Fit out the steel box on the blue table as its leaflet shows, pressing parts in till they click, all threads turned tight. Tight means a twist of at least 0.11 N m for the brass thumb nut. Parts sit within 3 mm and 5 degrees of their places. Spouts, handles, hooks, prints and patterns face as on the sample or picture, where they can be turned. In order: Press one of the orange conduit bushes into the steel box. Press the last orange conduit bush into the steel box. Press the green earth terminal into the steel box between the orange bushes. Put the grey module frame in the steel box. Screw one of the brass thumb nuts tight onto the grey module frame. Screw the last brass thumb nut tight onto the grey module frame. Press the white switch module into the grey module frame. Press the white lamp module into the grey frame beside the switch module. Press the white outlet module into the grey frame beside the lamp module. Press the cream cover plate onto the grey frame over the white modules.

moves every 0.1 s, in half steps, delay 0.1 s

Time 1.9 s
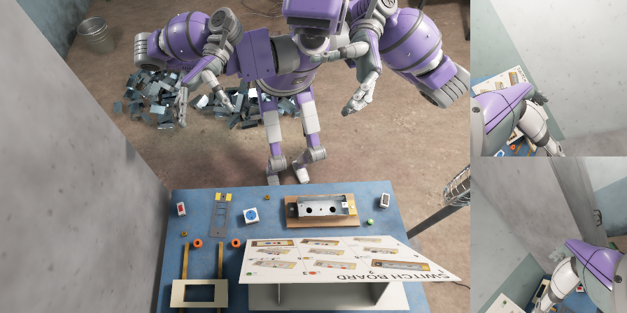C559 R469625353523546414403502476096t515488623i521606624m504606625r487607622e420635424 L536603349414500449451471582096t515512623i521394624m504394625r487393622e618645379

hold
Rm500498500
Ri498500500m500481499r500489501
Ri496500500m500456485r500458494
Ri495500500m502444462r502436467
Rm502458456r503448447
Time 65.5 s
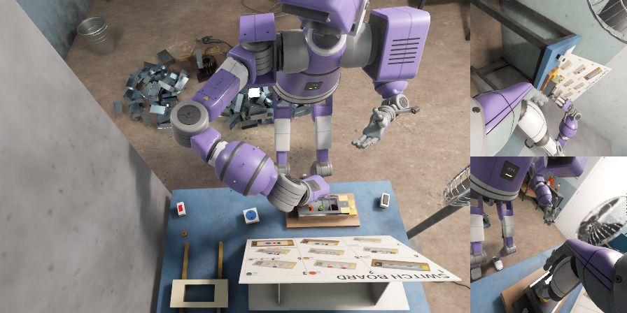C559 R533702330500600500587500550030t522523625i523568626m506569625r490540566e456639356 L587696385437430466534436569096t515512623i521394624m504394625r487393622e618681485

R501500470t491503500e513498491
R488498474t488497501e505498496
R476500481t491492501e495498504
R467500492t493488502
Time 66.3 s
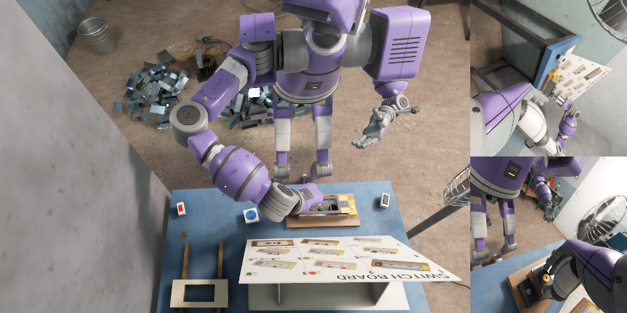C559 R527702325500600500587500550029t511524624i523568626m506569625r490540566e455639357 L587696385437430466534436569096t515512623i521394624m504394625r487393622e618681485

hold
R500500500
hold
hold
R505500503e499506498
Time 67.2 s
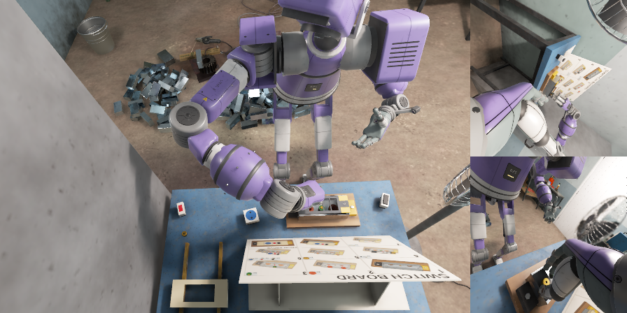C559 R529702327500600500587500550031t514523624i523568626m506569625r490540566e455640357 L587696385437430466534436569096t515512623i521394624m504394625r487393622e618681486

R515500521t502504500
R523500515t502506500
R525500505t500508499
R521500490t498509499
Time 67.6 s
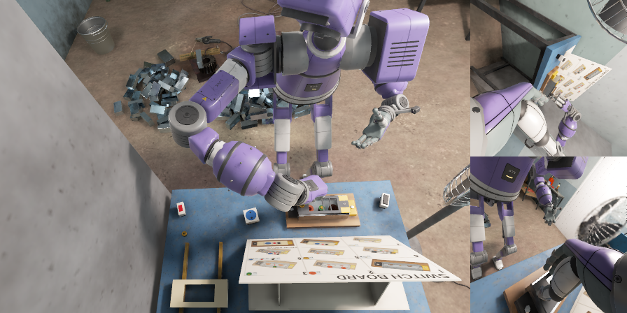C559 R532702330500600500587500550033t519521625i523568626m506569625r490540566e454640357 L587696385437430466534436569096t515512623i521394624m504394625r487393622e618681486

R513500475t495507498
R506500471t492504499
R498500470t491499500
R488502476t494495501e503500497
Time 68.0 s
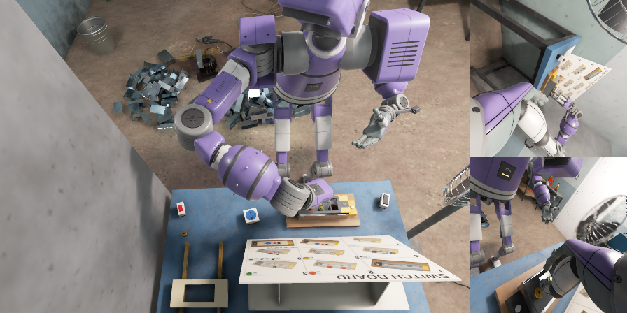C559 R535702327500600500587500550020t517534623i523568626m506569625r490540566e458641355 L587696385437430466534436569096t515512623i521394624m504394625r487393622e618681486

R479500484t496493501e497494503
R479500500t500494501
R484500512t502494501
R489504520t503496501
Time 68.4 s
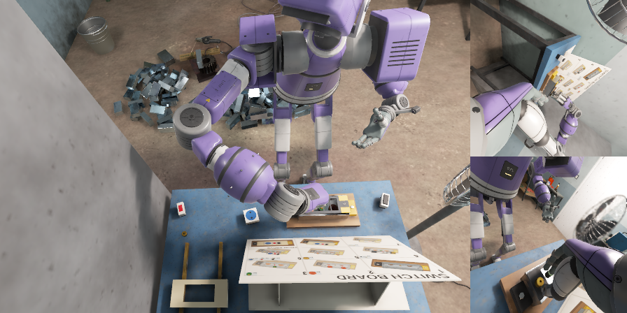C559 R531702325500600500587500550027t511527624i523568626m506569625r490540566e457640355 L587696385437430466534436569096t515512623i521394624m504394625r487393622e618681486

R492498525t505498501
R504500526t506501500
R514500522t506504500
R520500514t504506499
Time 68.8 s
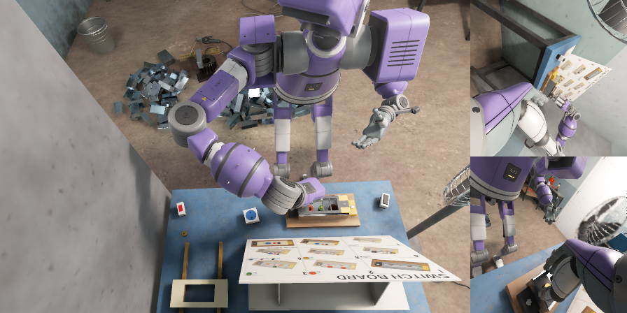C559 R530702329500600500587500550035t514519625i523568626m506569625r490540566e454640358 L587696385437430466534436569096t515512623i521394624m504394625r487393622e618681486

R524498503t502508499
R521498490t500509499
R516498479t497508499
R508500472t493505499
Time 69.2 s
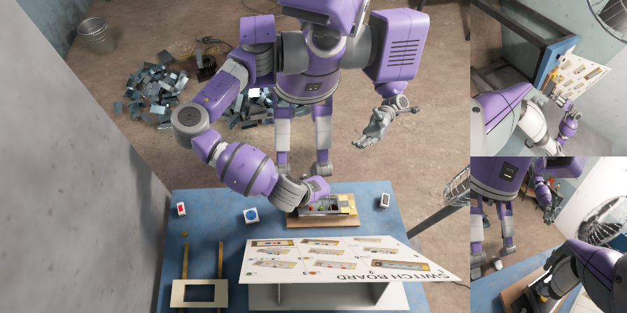C559 R533702329500600500587500550028t524526624i523568626m506569625r490540566e456640356 L587696385437430466534436569096t515512623i521394624m504394625r487393622e618681486

R502500469t491503499
R494500471t488500500e509494495
R483498475t483496501e500492500
R473498481t480491502
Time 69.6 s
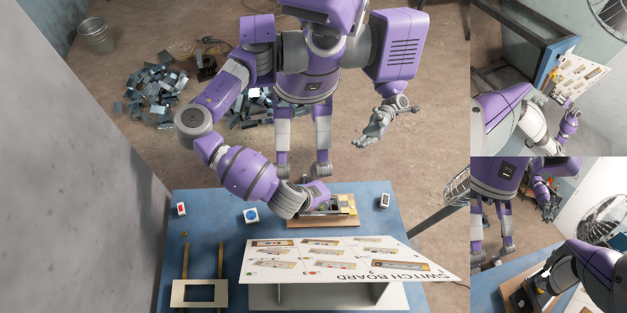C559 R532702326499600501587500549017t531536621i523568626m506569625r490540566e458641355 L587696385437430466534436569096t515512623i521394624m504394625r487393622e618681486

R468496488t477486503
R477498488t475481504
R491502489t475480503
Rt490491500
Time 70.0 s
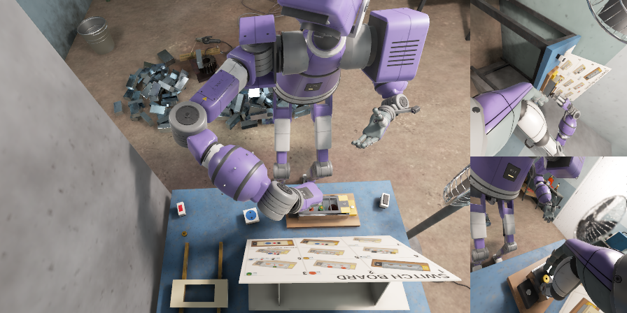C559 R527702325500600500587500549028t509525624i523568626m506569625r490540566e454640357 L587696385437430466534436569096t515512623i521394624m504394625r487393622e618681486

R501498502t505501500
Rt511505501
hold
Rt505503500
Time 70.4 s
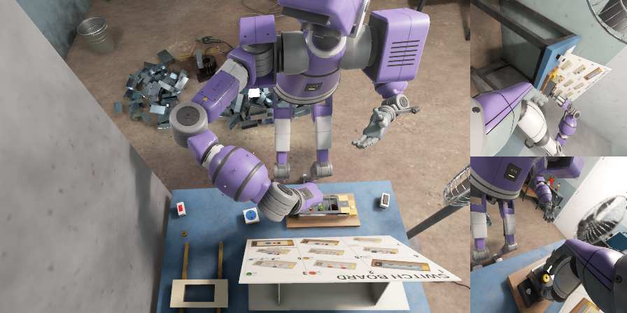C559 R527702325500600500587500550030t512524624i523568626m506569625r490540566e455640357 L587696385437430466534436569096t515512623i521394624m504394625r487393622e618681486

hold
R501500502
R505500503
R509500508
R510500515
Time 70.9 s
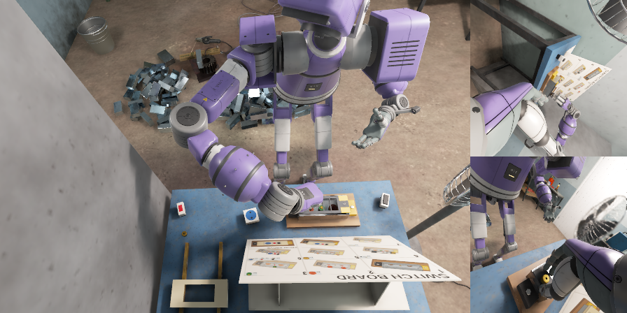C559 R528702325500600500587500550028t515526624i523568626m506569625r490540566e455640357 L587696385437430466534436569096t515512623i521394624m504394625r487393622e618681486

R507500520
R510500523
R515500521t502504500
R520500514t502507499
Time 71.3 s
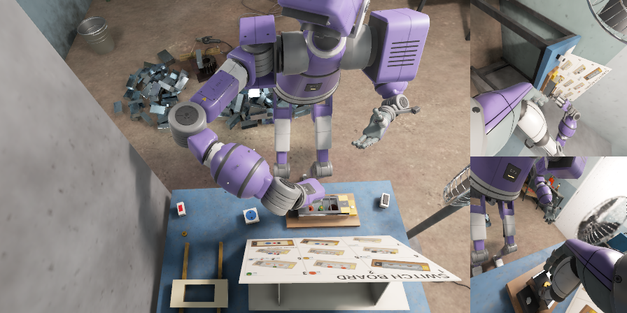C559 R529702328500600500587500550034t514520625i523568626m506569625r490540566e454640358 L587696385437430466534436569096t515512623i521394624m504394625r487393622e618681486

R524500503t500509499
R521500490t498510499
R515500477t496508499
R506500471t492506499e516500488
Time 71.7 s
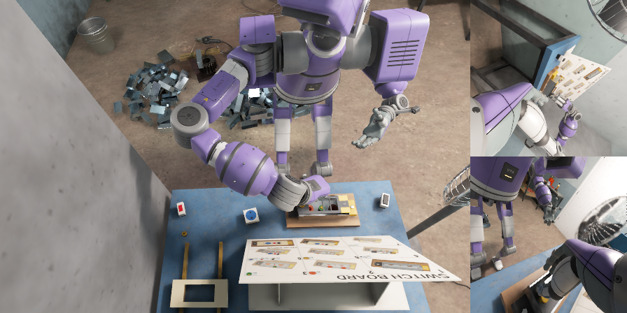C559 R533702330499600500587500550029t522525625i523568626m506569625r490540566e456640356 L587696385437430466534436569096t515512623i521394624m504394625r487393622e618681486

R502500469t489503499e513500491
R492500470t487498500e509496495
R480500477t485493501e498498501
R467504492t490489501
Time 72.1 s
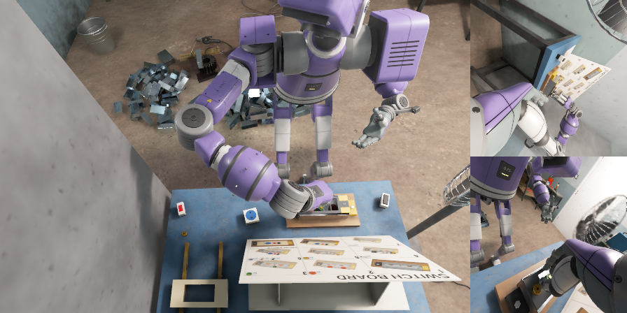C559 R534702325500600500587500549017t518537622i523568626m506569625r490540566e458640355 L587696385437430466534436569096t515512623i521394624m504394625r487393622e618681486

R464502504t494491501
R478500505t501495501
Rt505498501
R500500500t506500501
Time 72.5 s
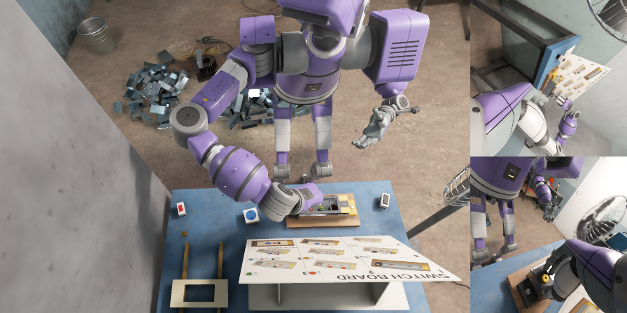C559 R527702325500600500587500550029t508525624i523568626m506569625r490540566e455641357 L587696385437430466534436569096t515512623i521394624m504394625r487393622e618681486

Rt505501500
Rt502504500i500497500m500497500
R499500498t501506500i500494500m500495500
R497502497
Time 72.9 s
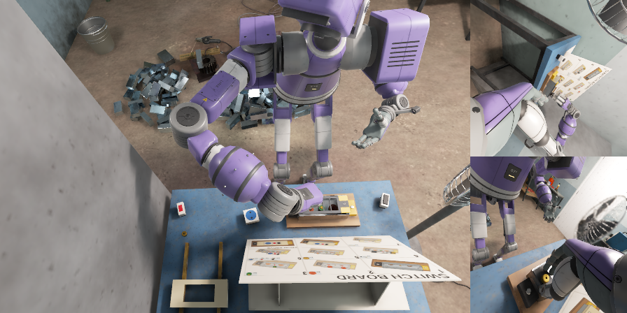C559 R527702325500600500587500550028t515526624i523568626m506568625r490540566e455641357 L587696385437430466534436569096t515512623i521394624m504394625r487393622e618681486

Rt500505500i500494500m500495500
R498502501t500504500i500494500m500495500
Rt500505500i500494500m500495500
Rt500505500i500499499m500495500
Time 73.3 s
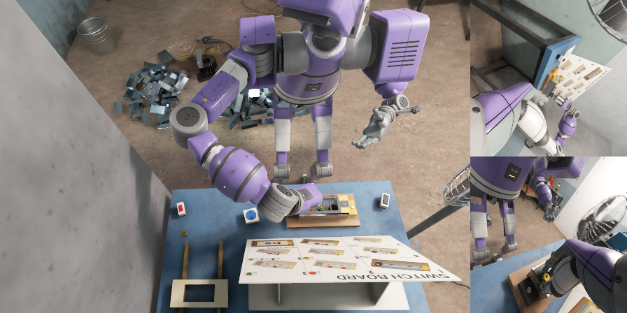C559 R527702324500600500587500550015t515532624i524561626m506562625r490540566e454641357 L587696385437430466534436569096t515512623i521394624m504394625r487393622e618681486

Rt500500499m500495500
R499502498500504500500t501506498i499494498m500498499
R500500500500524500500t502516494i498488497m500493496r500500498
R499500498500546500500t503526490i497484495m499489494r500500497
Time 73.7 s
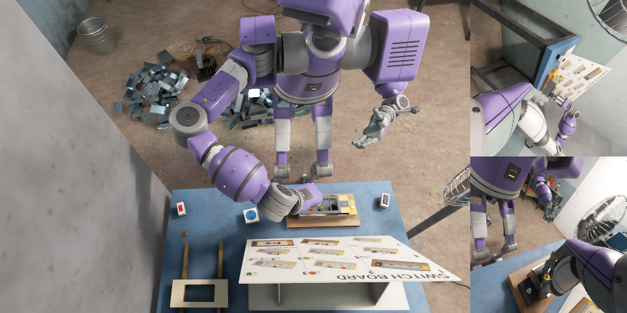C559 R527702324500600500587500549011t515533624i524560625m506559626r490540566e454641357 L587696385437430466534436569096t515512623i521394624m504394625r487393622e618681486

R499500498500556500500t504530487i497484494m499487493e467480529
R499500498500560500500r500500497
R500500497500558500500t507528488r500500497
R500500497499560498500t508527488
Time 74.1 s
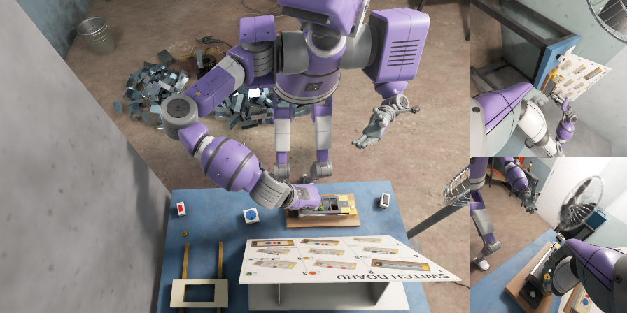C559 R527703325500600500599500513007t511536624i524557625m506558625r490540563e448638363 L587696385437430466534436569096t515512623i521394624m504394625r487393622e618681486

R500500497497560500500t509527488r500500497e484464521 Le500502500
R500500497500556500500
R500498497500536500500t511527488m500486493r500501497
hold
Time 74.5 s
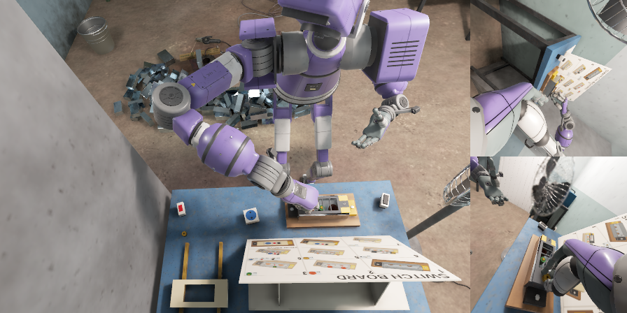C559 R527703325500600501596500471005t509537623i524555625m506559625r490540559e444632367 L587696385437430466534436569096t515512623i521394624m504394625r487393622e618682486

Rt514527488r500501498
hold
R500500497498502501500
R500500497500520500500t514527488m498485492r500501499
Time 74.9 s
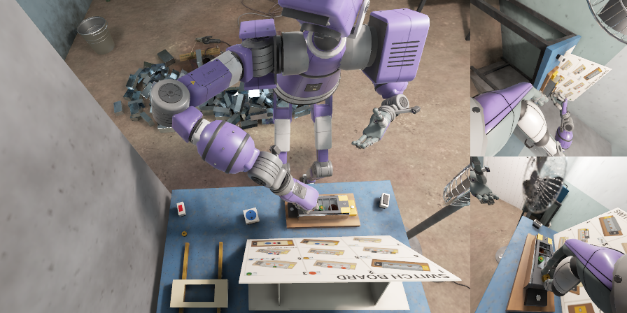C559 R527703325500600500594500466006t510537623i525555625m507559625r490541557e444630368 L587696385437430466534436569096t515512623i521394624m504394625r487393622e618681486

R500500497500534500500e498492504
R500500497500526500500t515528487r500502499
hold
hold
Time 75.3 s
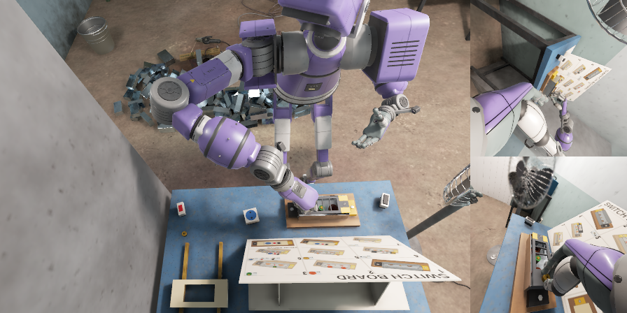C559 R527703325501600500587500451006t510536623i525555625m507558625r490543556e444629368 L587696385437430466534436569096t515512623i521394624m504394625r487393622e618681486

hold
R500498497t509515495i498493497m499492496
R500498500t499500500i500499500m500499500
Rt500499500i500501500m500501500
R500496500t500498500i500502500m500502500
R499482498t502498500i500503500m500502500
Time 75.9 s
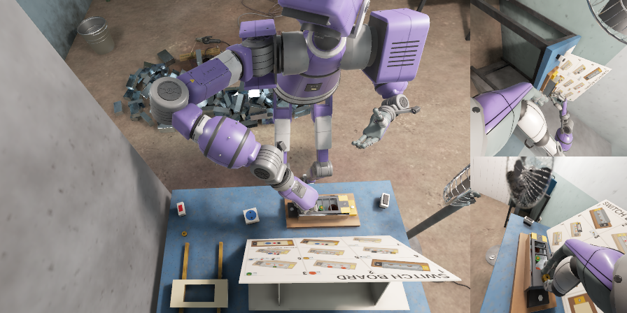C559 R527702325501600500587500450009t509535624i525556625m507560626r490543555e443629369 L587696385437430466534436569096t515512623i521394624m504394625r487393622e618681486

R496468498497504500500t501498500i500503500m500502500
R476470500486514499500t502493500i499509500m500507500r500498504
R455480499474524494500t503493501m500506500r500499505
R442490497467530489500t504495501r500499505
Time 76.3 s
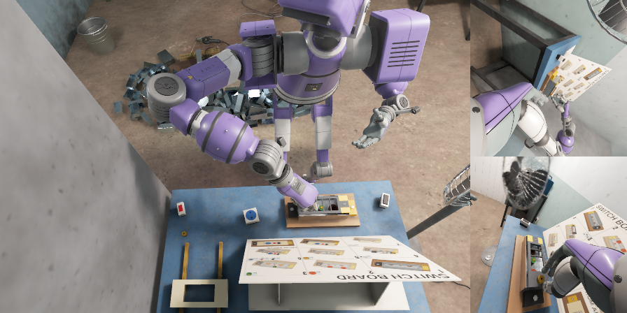C559 R525697324501600495584497446016t510532624i525561625m507563625r490543556e441628372 L587696385437430466534436569096t515512623i521394624m504394625r487393622e618681486

R436496497464534489500r500499506
R432498495462538490500
R431500493462540490500t501500500r500499504
R428502493462540490500r500499502
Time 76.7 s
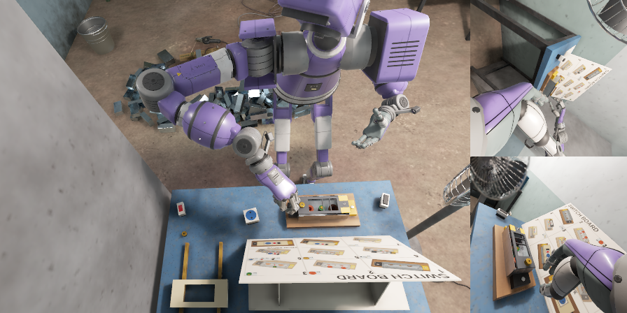C559 R512696323504595470568475431026t514526625i524567625m507568625r490541564e429638388 L587696385437430466534436569096t515512623i521394624m504394625r487393622e618681486

R427502492465540490500
R420502490468544490500
R416502488472546489500
R409502486480548486500
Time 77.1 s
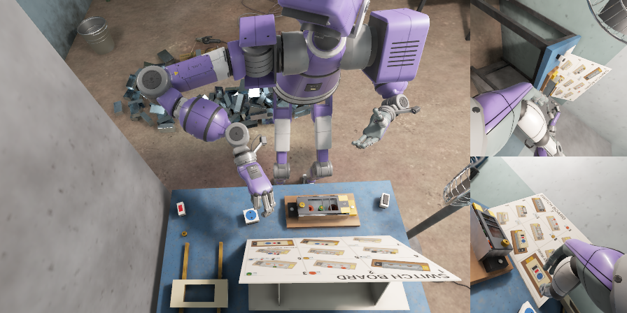C559 R496696320498585447542452423026t515527624i524567625m507568625r490540566e423647403 L587696385437430466534436569096t515512623i521394624m504394625r487393622e618681486

R408502484488548484500
R403504483498550483500
R406504483506548482500
R411504482514546480500
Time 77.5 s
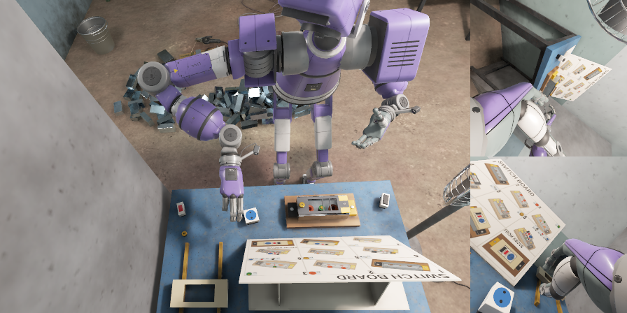C559 R475696317487580442506442419026t515527624i524567625m507568625r490540566e422648409 L587696385437430466534436569096t515512623i521394624m504394625r487393622e618681486

R418504481521544479500
R423504481526542478500
R428506483527540479500
R429506485530538480500
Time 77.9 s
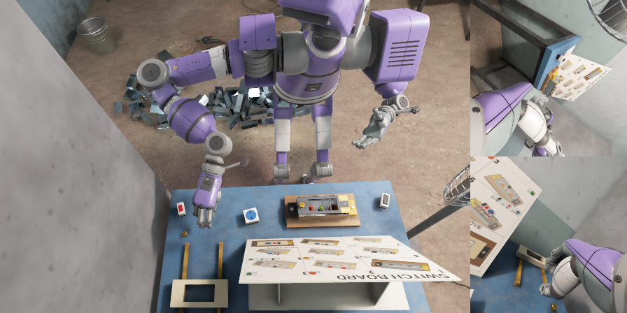C559 R456698313484590459470456415026t515527624i524567625m507568625r490540566e422647409 L587696385437430466534436569096t515512623i521394624m504394625r487393622e618681486

R432508485531536478500e503486473
R432512485533536477500e504482465
R436516484531536478500
R450520488527528482500
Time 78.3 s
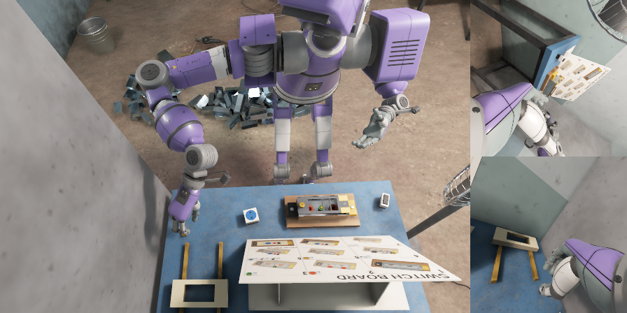C559 R442700311492598485442483420026t515527624i524567625m507568625r490540566e423644404 L587696385437430466534436569096t515512623i521394624m504394625r487393622e618681486

R468520493519518489500
R482514497509510495500
R494506500503504500500
hold
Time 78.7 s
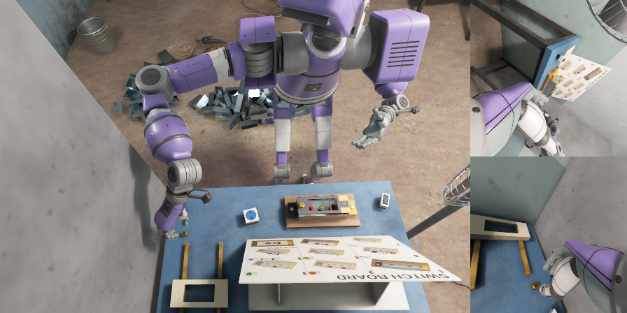C559 R434704310500600500429500429026t515527624i524567625m507568625r490540566e425644398 L587696385437430466534436569096t515512623i521394624m504394625r487393622e618681486

hold
hold
R500522500i499499500m499499500
R501542502
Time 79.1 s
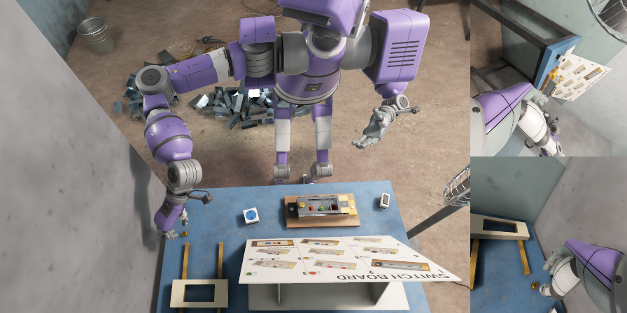C559 R434704310500600500429500429026t515527624i524567625m507568625r490540566e425644398 L587696385437430466534436569096t515512623i521394624m504394625r487393622e618681486

R501552502m500499500
R500552500
R500542500
R500526500
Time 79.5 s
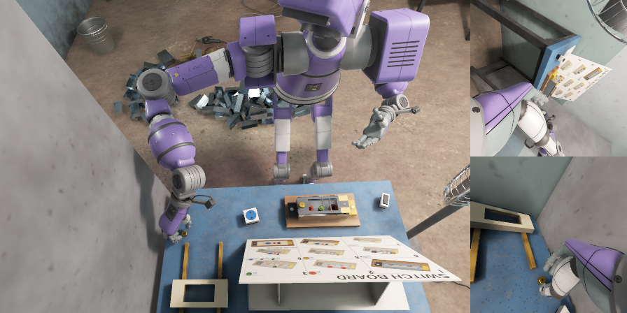C559 R434714310500600500429500429025t515527624i523566625m506567625r490540566e425646396 L587696385437430466534436569096t515512623i521394624m504394625r487393622e618681486

R500512500
hold
hold
Rt500503500i500497500m500497500
Rt500505500i500495500m500495500
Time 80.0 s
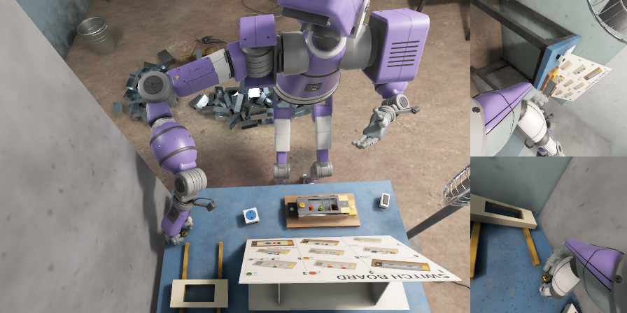C559 R434718310500600500429500429025t515527624i523566625m507567625r490540566e426647395 L587696385437430466534436569096t515512623i521394624m504394625r487393622e618681486

R502500499t500505500m500494500
Rt500505500i500495500m500494500
Rt500505500i500495500m500494500
Rt500505500i500495500m500494500
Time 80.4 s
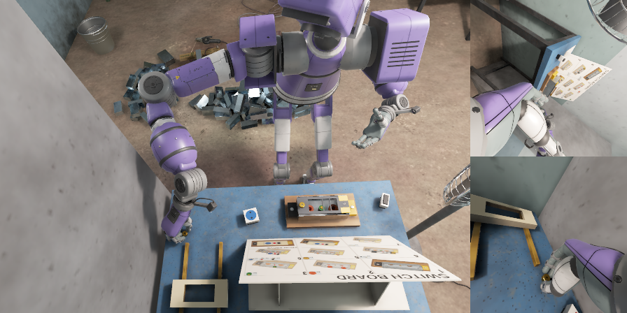C559 R434718310500600500429500429013t515532625i523560626m507560626r490540566e426647395 L587696385437430466534436569096t515512623i521394624m504394625r487393622e618681486

Rt500500499i500494500m500499500
Rt500505498i500498499m499497498
Rt501511496i499497498m499495497r500500498
Rt502516496i499496498m499494497r500500497
